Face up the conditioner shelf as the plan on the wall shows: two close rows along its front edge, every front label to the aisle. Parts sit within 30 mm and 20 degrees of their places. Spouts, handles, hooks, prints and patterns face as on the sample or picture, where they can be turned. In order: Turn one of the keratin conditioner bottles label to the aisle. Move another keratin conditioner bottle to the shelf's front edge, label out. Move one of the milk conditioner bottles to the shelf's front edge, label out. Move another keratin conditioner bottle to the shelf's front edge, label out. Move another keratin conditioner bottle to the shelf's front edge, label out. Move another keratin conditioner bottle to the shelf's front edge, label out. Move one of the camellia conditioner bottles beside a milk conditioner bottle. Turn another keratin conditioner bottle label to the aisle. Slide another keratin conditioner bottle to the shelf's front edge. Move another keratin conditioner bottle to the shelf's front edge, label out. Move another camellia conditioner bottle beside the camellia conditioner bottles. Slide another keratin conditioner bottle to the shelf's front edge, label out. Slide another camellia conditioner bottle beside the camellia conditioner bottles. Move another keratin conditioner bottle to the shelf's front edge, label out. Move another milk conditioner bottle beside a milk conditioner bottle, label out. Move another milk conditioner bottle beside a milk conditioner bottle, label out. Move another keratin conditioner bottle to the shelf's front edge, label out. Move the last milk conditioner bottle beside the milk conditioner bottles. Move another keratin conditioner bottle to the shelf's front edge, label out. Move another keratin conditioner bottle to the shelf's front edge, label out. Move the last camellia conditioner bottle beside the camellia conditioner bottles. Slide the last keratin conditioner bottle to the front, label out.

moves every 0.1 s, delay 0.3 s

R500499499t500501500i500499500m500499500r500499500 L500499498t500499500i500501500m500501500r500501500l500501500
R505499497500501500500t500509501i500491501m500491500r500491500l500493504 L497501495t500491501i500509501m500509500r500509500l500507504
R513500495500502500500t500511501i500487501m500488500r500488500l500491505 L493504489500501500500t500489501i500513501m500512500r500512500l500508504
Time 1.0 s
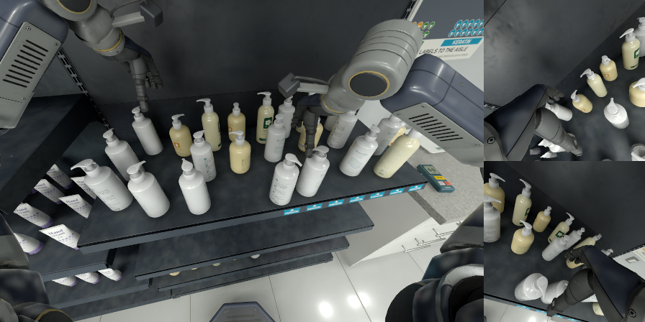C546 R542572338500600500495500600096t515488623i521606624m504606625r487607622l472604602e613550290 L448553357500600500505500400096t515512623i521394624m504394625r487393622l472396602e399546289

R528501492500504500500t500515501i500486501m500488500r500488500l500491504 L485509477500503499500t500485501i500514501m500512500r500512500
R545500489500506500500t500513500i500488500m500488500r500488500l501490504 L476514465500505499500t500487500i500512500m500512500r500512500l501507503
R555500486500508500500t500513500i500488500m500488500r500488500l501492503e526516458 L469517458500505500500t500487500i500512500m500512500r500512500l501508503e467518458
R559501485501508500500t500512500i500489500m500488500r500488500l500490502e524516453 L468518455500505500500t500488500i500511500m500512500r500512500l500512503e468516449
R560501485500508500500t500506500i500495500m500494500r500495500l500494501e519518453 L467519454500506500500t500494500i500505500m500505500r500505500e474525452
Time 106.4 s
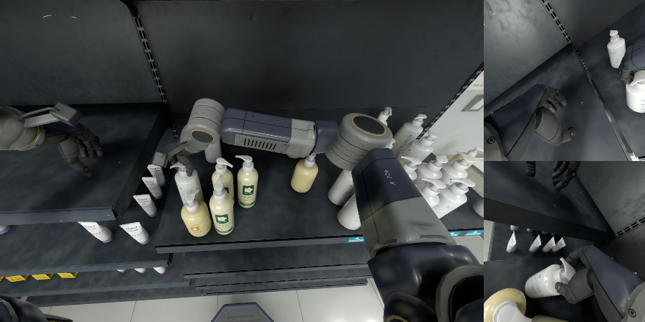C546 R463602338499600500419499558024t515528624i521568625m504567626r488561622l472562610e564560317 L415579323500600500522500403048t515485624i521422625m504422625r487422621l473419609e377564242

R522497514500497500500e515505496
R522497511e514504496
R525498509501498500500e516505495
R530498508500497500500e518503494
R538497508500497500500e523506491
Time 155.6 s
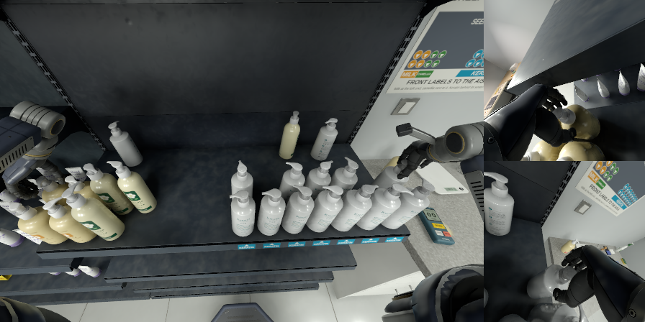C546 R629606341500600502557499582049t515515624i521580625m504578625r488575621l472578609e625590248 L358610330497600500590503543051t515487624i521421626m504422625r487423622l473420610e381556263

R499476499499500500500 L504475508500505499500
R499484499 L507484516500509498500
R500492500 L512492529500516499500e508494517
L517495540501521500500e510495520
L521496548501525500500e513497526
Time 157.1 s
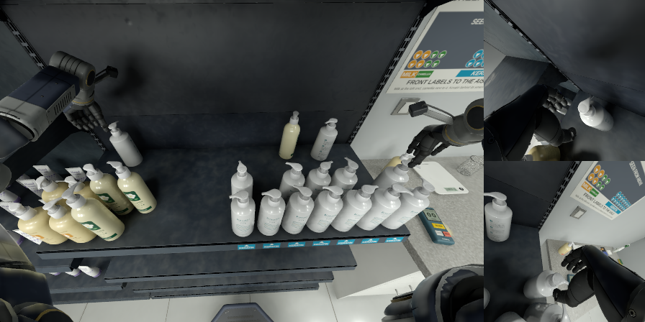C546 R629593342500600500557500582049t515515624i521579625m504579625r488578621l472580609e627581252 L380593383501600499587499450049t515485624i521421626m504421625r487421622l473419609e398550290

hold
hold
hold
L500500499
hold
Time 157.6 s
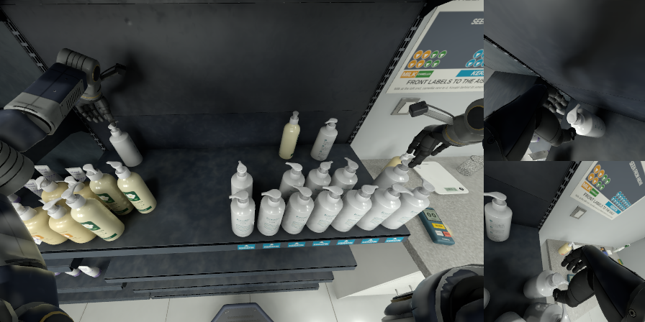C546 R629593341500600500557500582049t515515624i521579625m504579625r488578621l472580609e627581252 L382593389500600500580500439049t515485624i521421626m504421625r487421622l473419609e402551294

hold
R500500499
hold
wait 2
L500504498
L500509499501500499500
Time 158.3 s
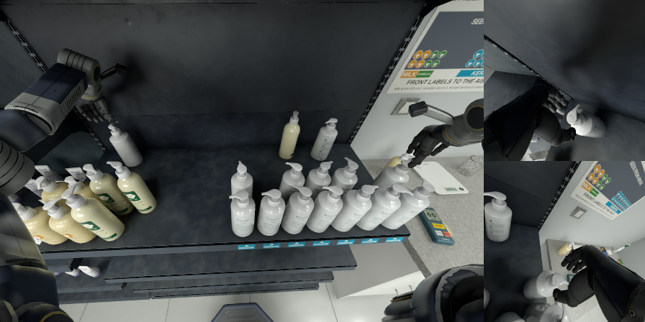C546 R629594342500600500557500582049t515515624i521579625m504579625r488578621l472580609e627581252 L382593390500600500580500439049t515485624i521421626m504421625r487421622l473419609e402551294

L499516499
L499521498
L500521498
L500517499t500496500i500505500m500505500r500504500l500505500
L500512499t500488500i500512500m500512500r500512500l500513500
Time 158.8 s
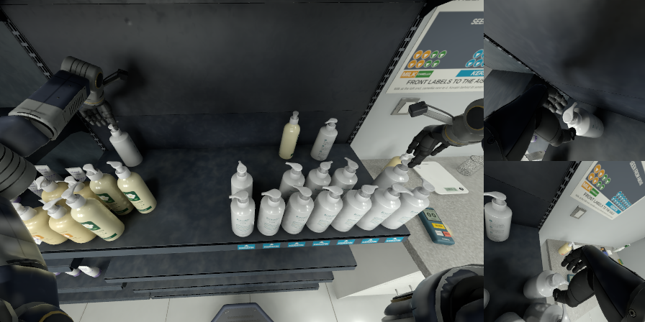C546 R629594342500600500557500582049t515515624i521579625m504579625r488578621l472580609e627581253 L382598390501600501580500440049t515485624i521421626m504421625r487421622l473419609e401553293

L500508498i500513500m500512500r500512500l500513500
L500504498t500489500i500513500m500513500r500513500l500512500e502499502
Lt500490500i500501499m500506499r500506500l500505500
Lt500494498i500506498m500502499r500505500l500504500
Lt502476492i499515495m501505497
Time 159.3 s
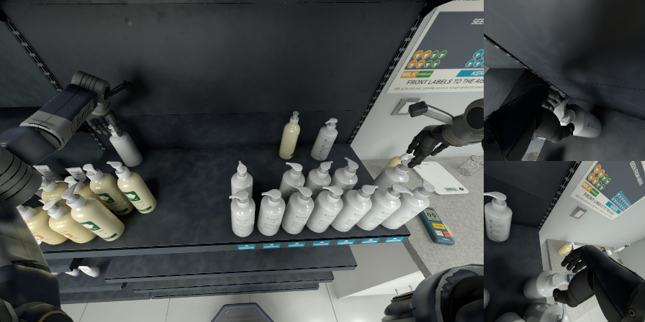C546 R629594342500600500557500582049t515515624i521579625m504579625r488578621l472580609e627581252 L383606390500600501580500439029t515475624i521431626m504432626r487432622l473431609e401558293

L500501498t504462482i499524491m501510495
R499499499 Lt505459480i499526490m501512494
Lt505459480i499528490m501514495r500502500l500502500
Lm501515495
L501495499
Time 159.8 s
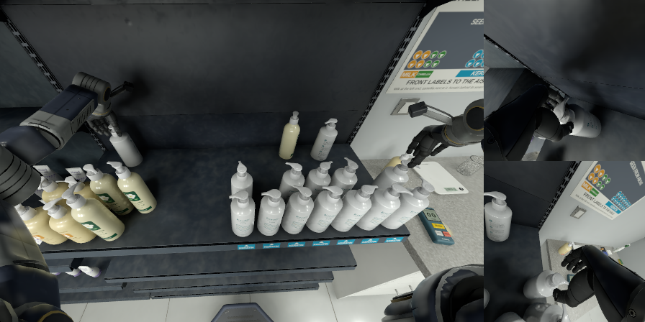C546 R629594342500600500557500582049t515515624i521579625m504579625r488578621l472580609e627581253 L383606390501600501580500439025t515472624i521432625m504433625r487439622l473436609e401557293

L504491500500498500500m501516494
L512488503500496501500
L520486504501493501500t506462481
L527487504501491501500
L528491504501491501500t506463482
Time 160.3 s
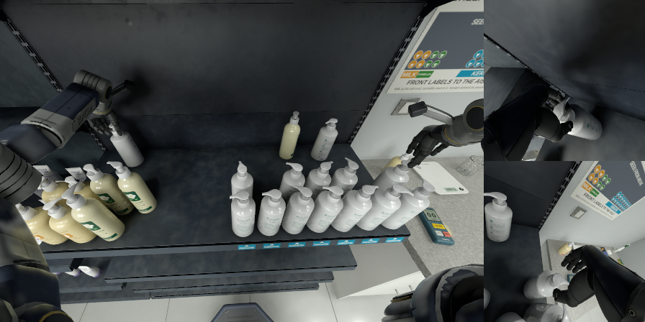C546 R629594342500600500557500582049t515515624i521579625m504579625r488578621l472580609e628581252 L384605390500600500581500441024t515471624i524432626m504432626r487441622l472438609e402557293

L521494503501493501500
L512496501500496500500t505464483i496527490m500515494
L504497499
hold
hold
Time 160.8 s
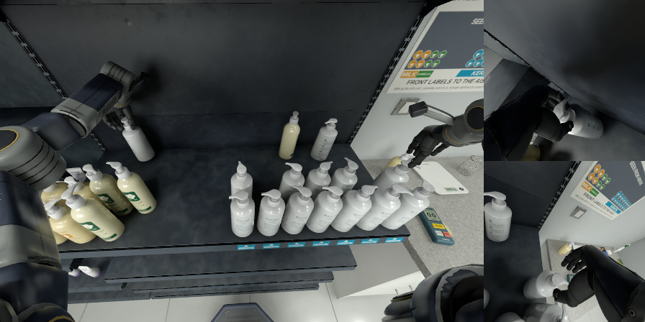C546 R629594341500600500557500582049t515515624i521579625m504579625r488578621l472580609e627581252 L396601393498600502588502453024t516471624i524432626m504433626r487441622l472438609e410555300

Lt503465484m502513494
Lt502465484i501527490
Lt501465484
L501497498
hold
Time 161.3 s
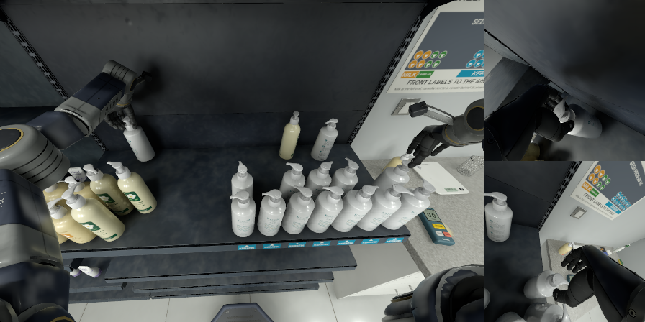C546 R629594341500600500557500582049t515515624i521579625m504579625r488578621l472580609e628581252 L397602393499600502589502454024t518472624i519431626m503434626r487441622l472438609e411555300

hold
hold
hold
B500499500
B499497500
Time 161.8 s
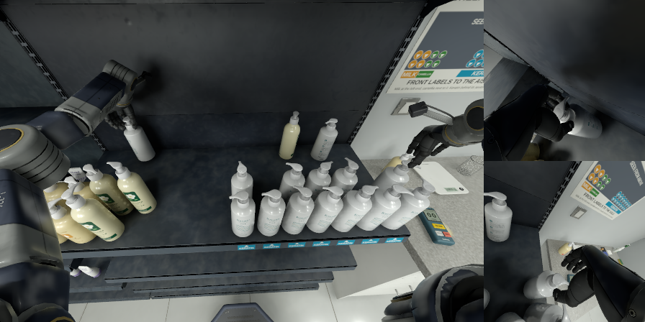C546 R629594341500600500557500582049t515515624i521579625m504579625r488578621l472580609e627581252 L397601393499600501589502454024t517472624i523432626m503433626r487441622l472438609e411555300

B498495500
L502497497 B498494500
B498493500
B497492500
B497491500
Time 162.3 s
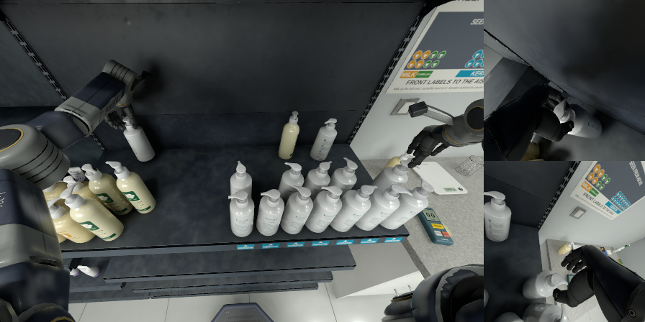C546 R629594341500600500557500582049t515515624i521579625m504579625r488578621l472580609e628581252 L397602393499600501589501454024t517471624i523432626m503433626r487441622l472438609e412555300

B497491500
B497491500
B497491500
B497491500
B497491500
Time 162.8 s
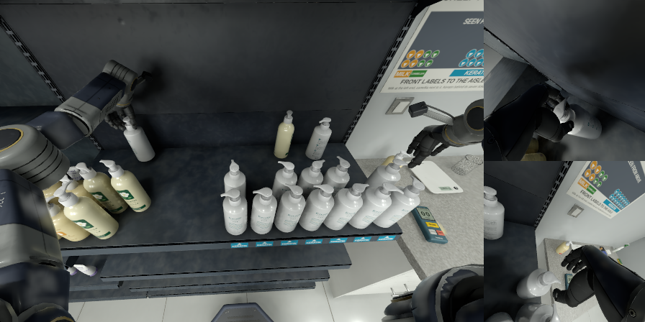C546 R629594341500600500557500582049t515515624i521579625m504579625r488578621l472580609e627581252 L397601393499600501589502454024t517471624i523432626m503433626r487441622l472438609e411555301

B498492500
B498493500
B498494500
B498495500
hold
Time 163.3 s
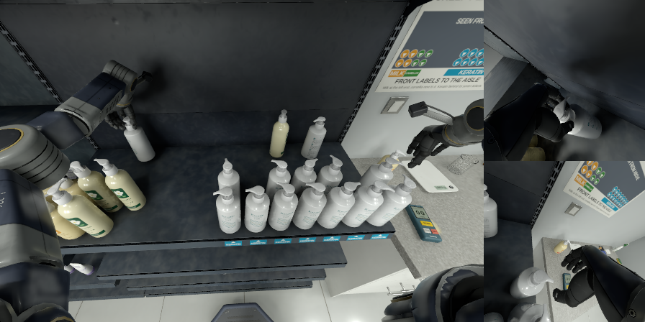C546 R629594341500600500557500582049t515515624i521579625m504579625r488578621l472580609e627581252 L397601393499600502589502454024t517471624i523432626m503433626r487441622l472438609e411555301

B500499500
B499497500
Lt501465485i497527490m501515494 B497492500
B495485500
B493476500
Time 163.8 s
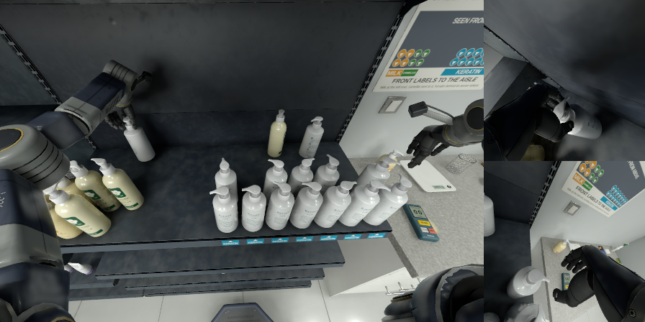C546 R629594341500600500557500582049t515515624i521579625m504579625r488578621l472580609e627581252 L397601393499600502589502454024t517471624i523432626m503433626r487441622l472438609e411555301

B490468500
B487462499
B485456499
B484451500
B483447500
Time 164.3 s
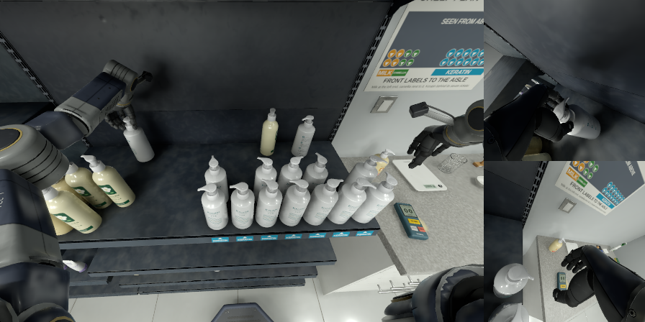C546 R630593341501600500557500582049t515515624i521579625m504579625r488578621l472580609e627581252 L398602393499600501589501454024t515472624i520432626m503434626r487441622l472438609e411554300

B482444500
B481442500
Lt502465485i500526491m502514494 B481440500
B481440499
B481440499
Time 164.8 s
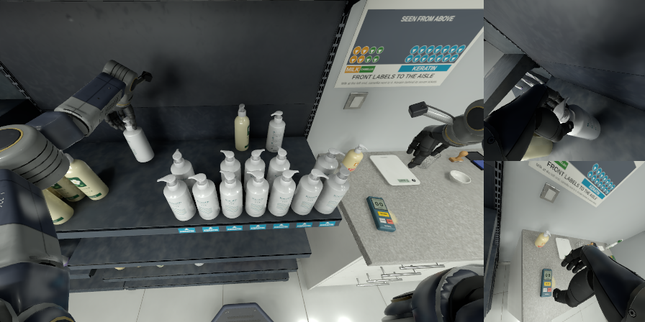C546 R629593341500600500557500582049t515515624i521579625m504579625r488578621l472580609e625581253 L397602393499600501589501454024t515472624i520432626m503434626r487441622l472438609e409555301

B481442500
B482445500
Lt504466486i498524491m501514494 B483449500
B485454500
B487460500
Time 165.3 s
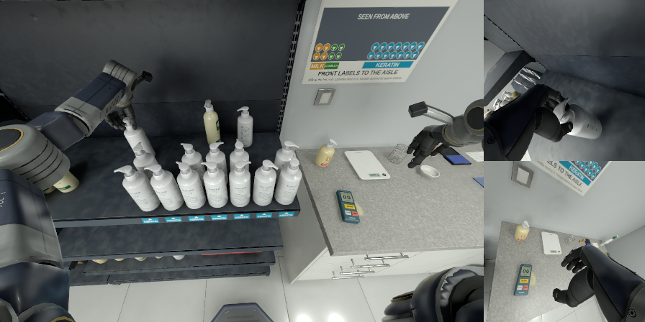C546 R629594341500600500557500582049t515515624i521579625m504579625r488578621l472580609e624581253 L397601393499600502589502454024t514472624i522433626m504433626r487441622l472438609e407555301

B489466500
B491472500
Lt505467486m501513494 B493480500
B496488500
B499495500
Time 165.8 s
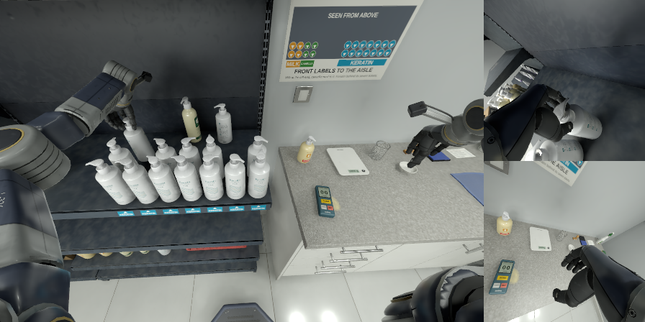C546 R629594342500600500557500582049t515515624i521579625m504579625r488578621l472580609e625581253 L397601394499600501589502454024t514472624i523433626m504433626r487441622l472438609e409555301

Lm500514494
Lt505465485i496525490
hold
hold
hold
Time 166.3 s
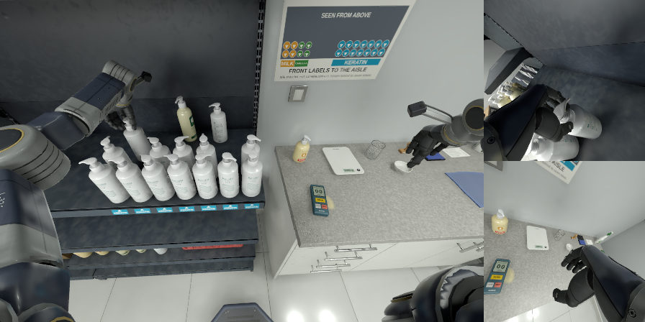C546 R629594342500600500557500582049t515515624i521579625m504579625r488578621l472580609e627581252 L397602394499600501589502454024t514473624i523433626m505433626r487441622l472438609e411555301

Lt505464484
Lt504463483
hold
hold
hold
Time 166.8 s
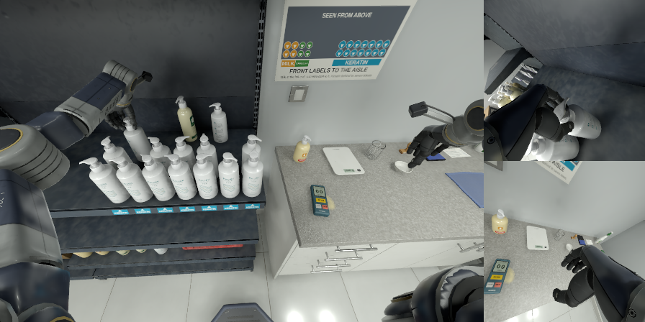C546 R629594341500600500557500582049t515515624i521579625m504579625r488578621l472580609e627581252 L397601393499600502589502454025t516473624i519432626m504434625r487441622l472438609e411555300

hold
hold
L502497493500497500500
L505497489500493500500
L508498483501486500500
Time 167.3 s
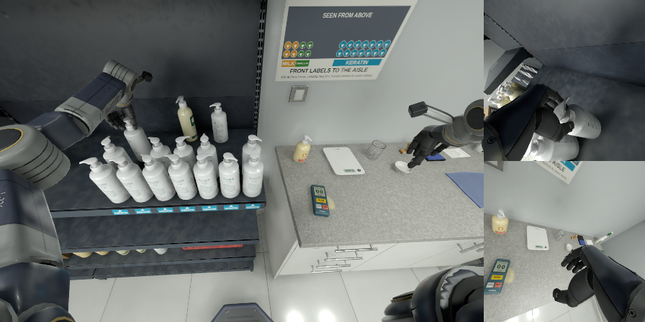C546 R629594341500600500557500582049t515515624i521579625m504579625r488578621l472580609e628581252 L397602393499600501589502454025t516473624i519432626m504434625r487441622l472438609e412555300

L512498476501480500500
L515499470500476500500
L515499468500473500500t502463483i501527490
L513499470499475500500
L510499473499479500500e506499504
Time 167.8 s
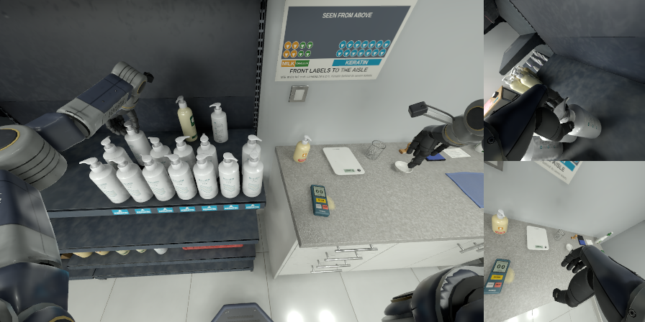C546 R629594341500600500557500582049t515515624i521579625m504579625r488578621l472580609e628581252 L401602385499600502597502477025t516473624i519432626m504434625r487441622l472438609e411554300

L508500476499481500500e506499504
L506500478499483500500e504502502
L505500483499487500500e504504502
L503500488500492499500t503464484m501514494e502502502
Le502500502
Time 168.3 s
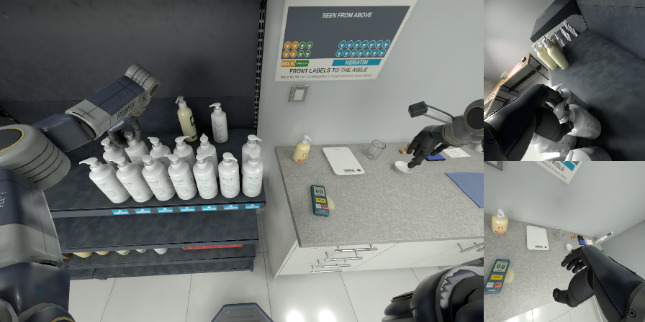C546 R629594341500600500557500582049t515515624i521579625m504579625r488578621l472580609e627581252 L407603372497600501598502519025t515472624i521432626m504433626r487441622l472438609e411555301

L500498496500499500500
hold
hold
hold
hold
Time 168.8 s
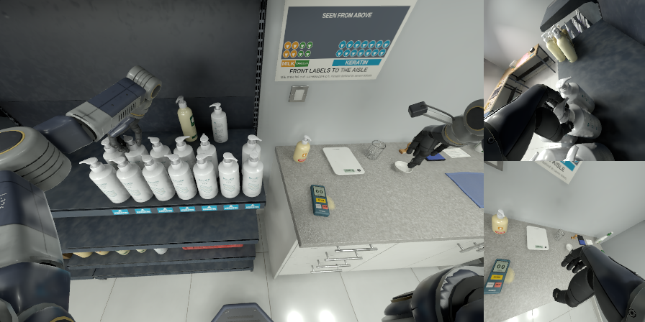C546 R629594341500600500557500582049t515515624i521579625m504579625r488578621l472580609e627581252 L408603368497600501596502529025t515472624i521432626m504433626r487441622l472438609e411556300

hold
L499498498
hold
hold
hold
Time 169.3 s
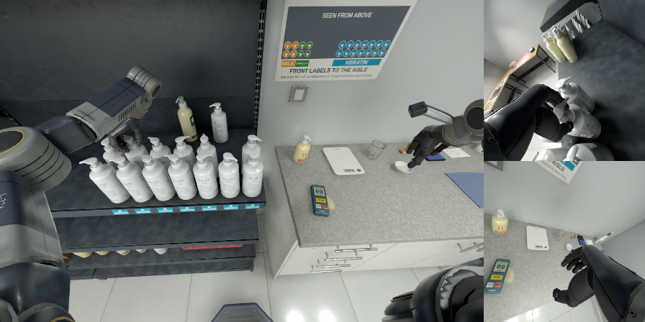C546 R629594341500600500557500582049t515515624i521579625m504579625r488578621l472580609e627581252 L408603368497600501596502529025t515472624i521432626m504433626r487441622l472438609e411556300

hold
hold
hold
hold
hold
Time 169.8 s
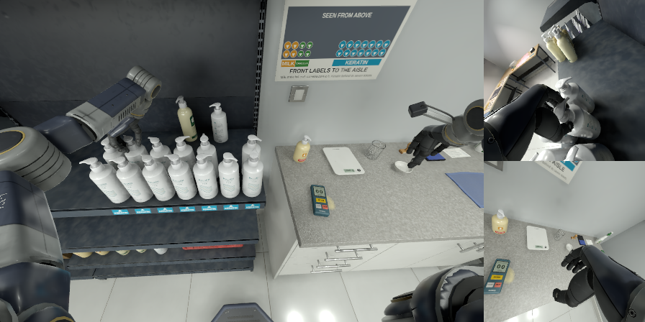C546 R629594341500600500557500582049t515515624i521579625m504579625r488578621l472580609e627581252 L408604368497600501596502529025t515472624i521432626m504433626r487441622l472438609e411556300

hold
hold
hold
hold
L501501499500497500500
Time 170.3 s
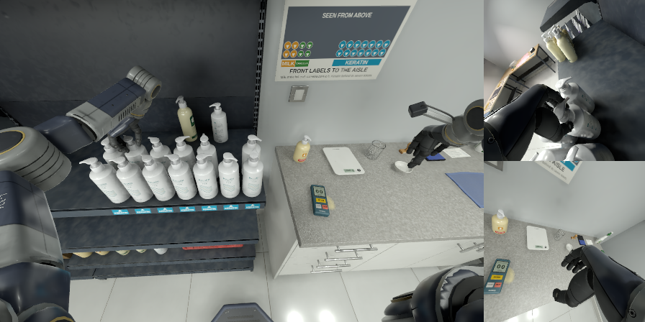C546 R629594341500600500557500582049t515515624i521579625m504579625r488578621l472580609e627581252 L408604368497600501596502529025t515472624i521432626m504433626r487441622l472438609e411556300

L502507499500494500500t503472490i499520493m501511496
L501507499500495500500t501490498i499507499m500504499
L500503498t500501500i500499500m500499500r500499500l500499500
L500502498t500502500i500498500m500498500r500497500l500497500
Lt500503500i500497500m500497500r500496500l500496500
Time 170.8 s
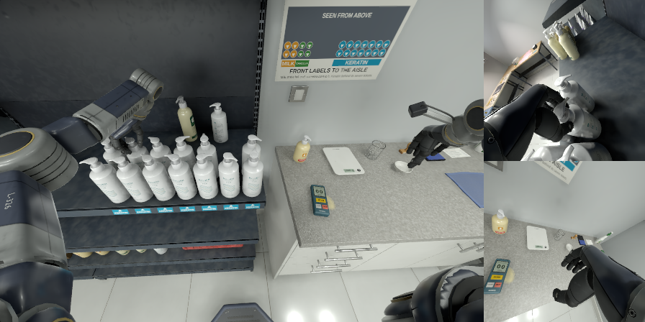C546 R629594341500600500557500582049t515515624i521579625m504579625r488578621l472580609e627581252 L409606368497600501594502534025t515473624i521432626m504433626r487441622l472438609e413557302

Lt500504500i500496500m500496500r500495500l500495500
Lt500512499i499489499m500488499r500487500l500487501
Lt500510500i500492499m500491499l500487500
L499498498t500506500i500496499r500488500l500488500
L499492498500500499500r500493500
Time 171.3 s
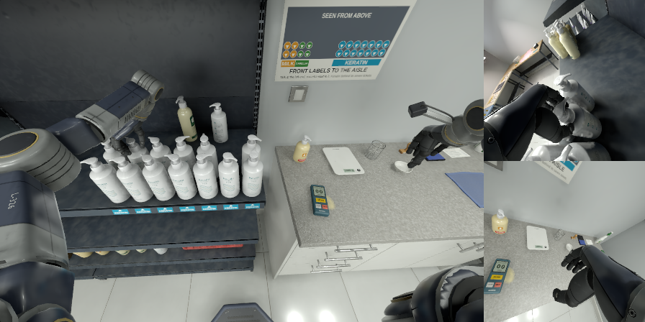C546 R629594342500600500557500582049t515515624i521579625m504579625r488578621l472580609e627581253 L409607368497600501594502535034t515477624i521427626m503429626r487436622l472434609e413558302

L499485498m501500500
L500476498500501499500
L503471500499502499500
L509476502499505499500
L516484505500509499500e509487503
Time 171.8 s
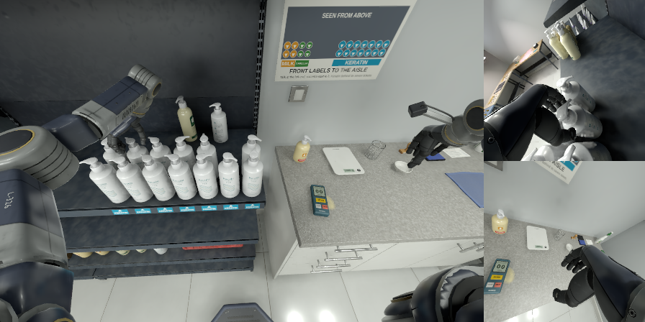C546 R629594342500600500557500582049t515515624i521579625m504579625r488578621l472580609e627581252 L409602368498600501594501535049t515485624i521421625m504421625r487422622l472420609e413556302

L527490510500515499500e512491505
L537492514500520500500e516496507
L546493517501524500500e519496508
L551493519500527500500e523494508
L553493520500528500500
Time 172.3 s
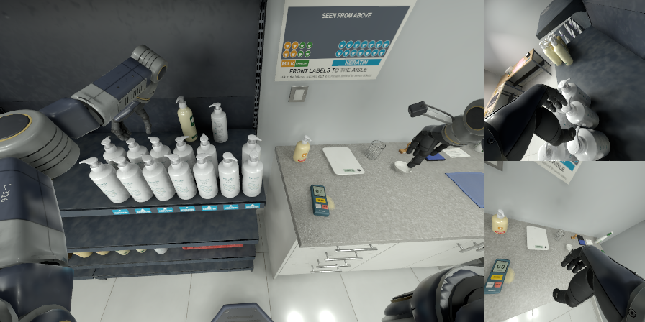C546 R629594342500600500557500582049t515515624i521579625m504579625r488578621l472580609e627581253 L419592372500600499599500517049t515485624i521421625m504421625r487421622l472420609e417550304

L553492520500528499500
L553492520501529499500
L552492520501529500500
L549493519501527500500e528498505
L546493517501525499500e528497505
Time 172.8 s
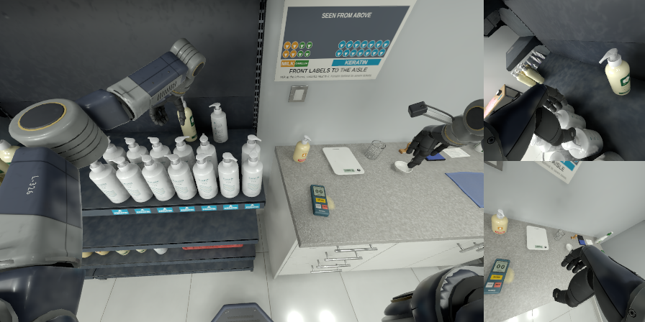C546 R629594342500600500557500582049t515515624i521579625m504579625r488578621l472580609e627581252 L448588384500600499594500465049t515485624i521421625m504421625r487421622l472420609e429547308

L538494514500521499500e526498503
L529496511500516500500
L518497507501511500500
L510498503501506499500
L503499500
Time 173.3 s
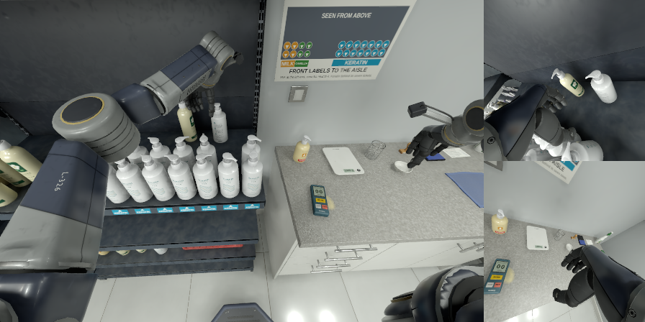C546 R629594342500600500557500582049t515515624i521579625m504579625r488578621l472580609e627581252 L473585394500600499568499427049t515485624i521421625m504421625r487421622l472420609e444546311

hold
hold
L499500498500501500500
hold
L498499498
